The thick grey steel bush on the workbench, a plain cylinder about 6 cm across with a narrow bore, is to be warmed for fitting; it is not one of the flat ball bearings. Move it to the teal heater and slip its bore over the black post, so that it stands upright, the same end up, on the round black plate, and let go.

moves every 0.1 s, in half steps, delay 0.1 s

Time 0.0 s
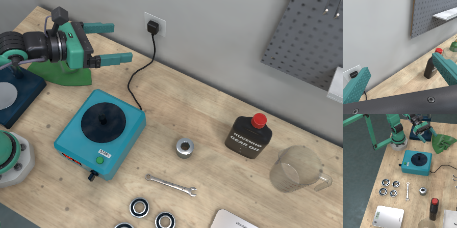C564 R477651370588531535543478412110

hold
R505510497496500499500
R514528488487500499500
R528554478468498498500
R539580467450494496495
R547598459427486496500
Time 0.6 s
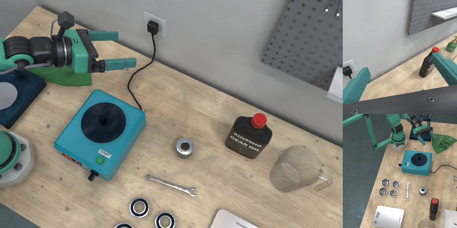C564 R482661366588536530544460420110

R551610456408476497500
R550612454399466499500
R550612454395460502500
R550610454396454506494
R548610455399448507500
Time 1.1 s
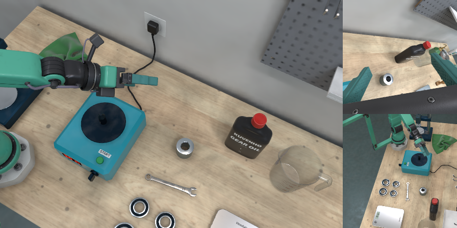C564 R493686357581556518559421483099

R548610455402442511497
R546610455406438512500
R547608457409432515497
R547608459414428518500
R548608463418424519497
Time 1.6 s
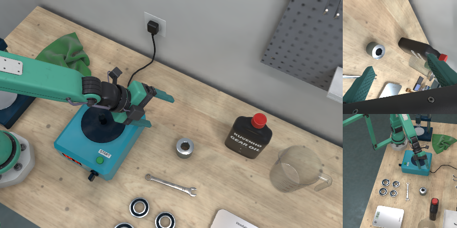C564 R504710348566575509554445563090

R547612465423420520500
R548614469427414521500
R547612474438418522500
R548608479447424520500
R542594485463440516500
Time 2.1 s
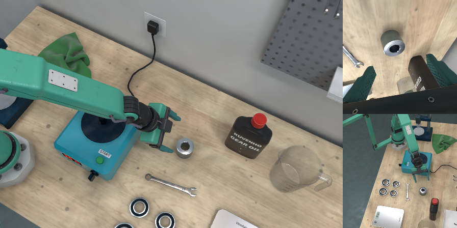C564 R513732342550587504512488598090

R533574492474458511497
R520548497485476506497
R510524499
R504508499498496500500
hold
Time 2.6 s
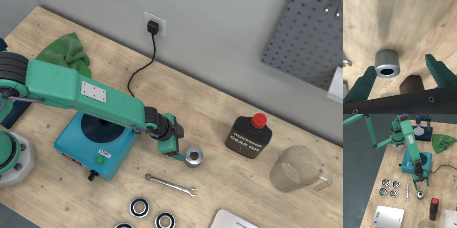C564 R518742341544590503492500600087

hold
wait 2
R510494489500502498500
R523490476501506496500
R539490457500510492500
R547494449502510491500
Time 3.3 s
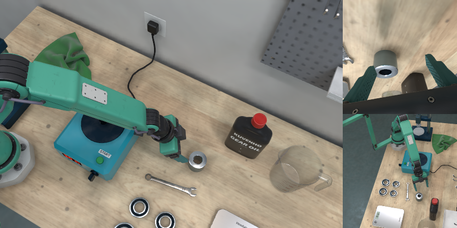C564 R521741338546589502495500600087

R543502450500510492500
R535506460500508492500
R520506474
R509504487
hold
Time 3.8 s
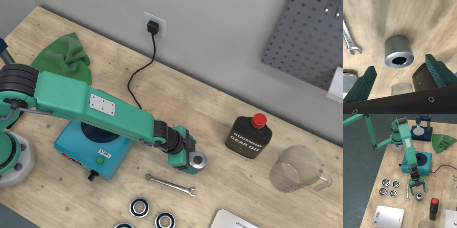C564 R527742330551586500500500600087

hold
hold
R510516499
R519534501
R527550501500500502500
R530554503
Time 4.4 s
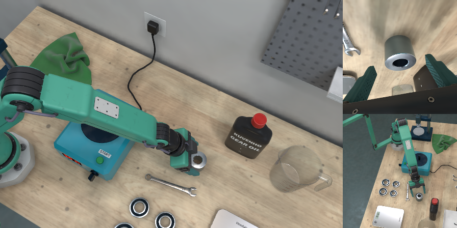C564 R530746330551586500500500600087

R525546502
R519532501
R510516499
hold
hold
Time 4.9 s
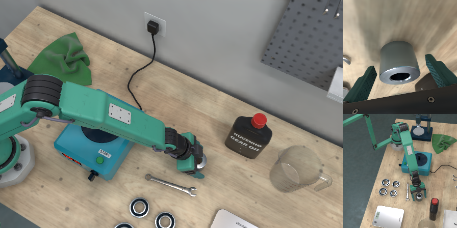C564 R534753330550586500500500600087

R500500500500500500460
R500500500500500500460
R500500500500500500460
hold
R500500500500500500460
R500500500500500500490
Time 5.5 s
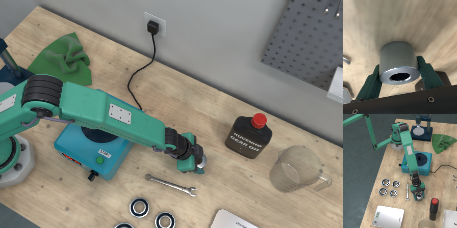C564 R534753330550586500500500600058

R500500500500500500490
R500500500500500500490
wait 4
R500482500
R496460501
R485424506
R468398512500498500500
R451378517500496500500
R439374520500496500500
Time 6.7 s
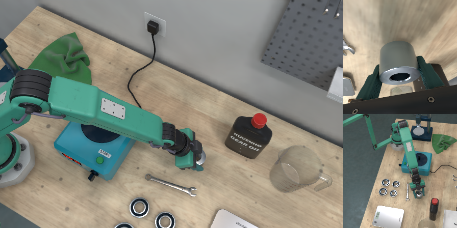C564 R529738332550587500499500600058

R432374524500494500500
R424382526500494500500
R412394529500492500500
R399410532500492500500
R386430538500490500500
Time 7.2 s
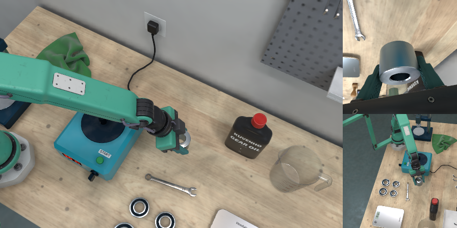C564 R514716337550587502495500600058

R377448542500488500500
R369466544500486500500
R367480544500486500500
R365492547500484500500
R367500546500482500500
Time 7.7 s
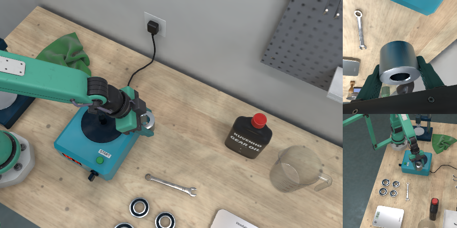C564 R484707347550586508485500599058

R371506545500480500500
R380508541500480502500
R404506535500482502500
R428504527500486502500
R459502517
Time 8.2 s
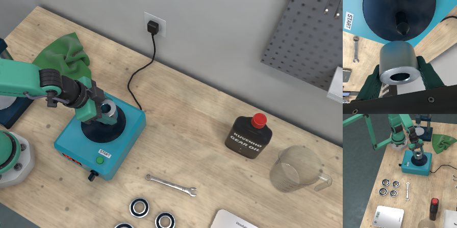C564 R461709355548587514472500596058

R480500509500496500500
R495496503
hold
hold
R500496500
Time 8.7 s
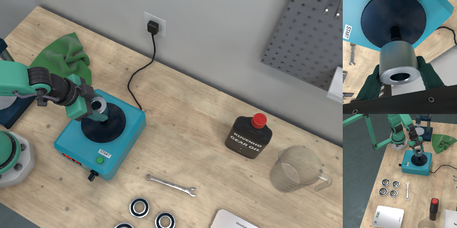C564 R458709356548587515470500595058

R500498500
R502508501
R503520503
R503532503
R500540502
R500544500500500500500
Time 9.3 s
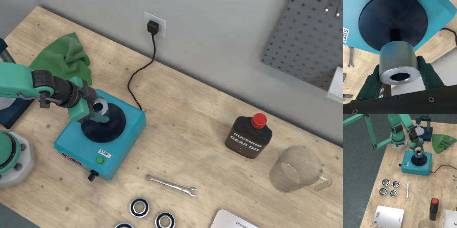C564 R459715356548586515470500595058

R498546500
R500544500
R498542500
R500532498
R500522500
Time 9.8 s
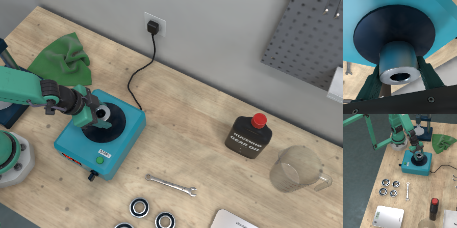C564 R459725356548587515470500595058

R500510500
R498504500
hold
hold
R500502500500500500530
hold
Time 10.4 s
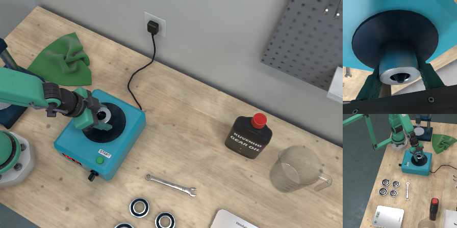C564 R459726356548586515470500595063

hold
hold
R498498500
R493484498
R489464497
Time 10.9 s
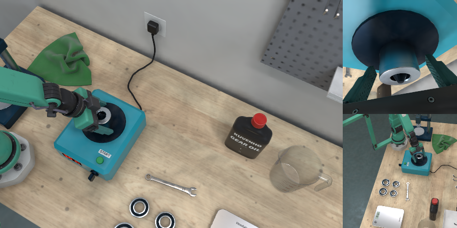C564 R459726356548587515470500595088

R482436494
R475416492
R471404491
R471404491
R477416491
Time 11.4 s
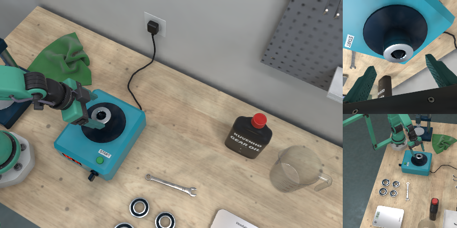C564 R454709355548586515470500595088

R482436494
R489462497
hold
hold
hold
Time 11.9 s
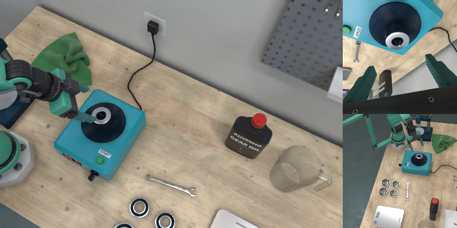C564 R451700354548587515470500595088

hold
hold
hold
hold
hold
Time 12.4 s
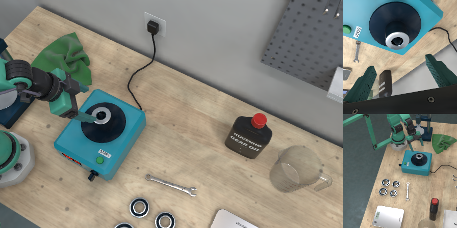C564 R451700354548587515470500595088

hold
hold
hold
hold
hold
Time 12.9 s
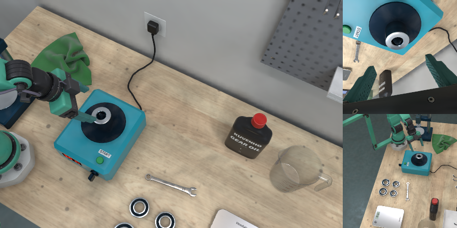C564 R451700354548587515470500595088

done
